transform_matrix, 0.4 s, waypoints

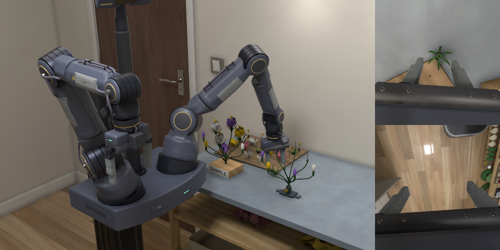R 359 -337 415, 0 0 -100, 0 100 0, 110. L 236 563 58, 1 10 -99, -58 -81 -9, 53. Base. Camera 1239 -1063 973, -63 68 -36, 74 67 -4
right matrix: -1.000 0.001 -0.002 0.359 0.001 1.000 0.001 -0.337 0.002 0.001 -1.000 0.415; gripper: 0.110
left matrix: 0.816 -0.577 0.009 0.236 -0.575 -0.812 0.103 0.563 -0.052 -0.089 -0.995 0.058; gripper: 0.053
base: 0.000 0.000 0.000

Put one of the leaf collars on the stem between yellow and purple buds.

right matrix: -1.000 0.001 -0.001 0.359 0.001 1.000 0.002 -0.337 0.001 0.002 -1.000 0.416
left matrix: 0.816 -0.578 0.008 0.235 -0.576 -0.811 0.102 0.563 -0.052 -0.088 -0.995 0.022
